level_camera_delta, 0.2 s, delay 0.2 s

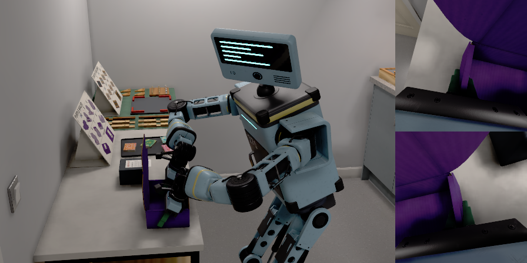R -158 945 1706, -49 87 -3, -6 0 100, 10. L -144 944 1466, -50 87 -3, -6 -1 100, 9. Base. Camera 969, 0 37 93, 100 1 0

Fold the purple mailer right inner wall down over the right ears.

R497502498500500500498 L497502498500500500498 B500500500
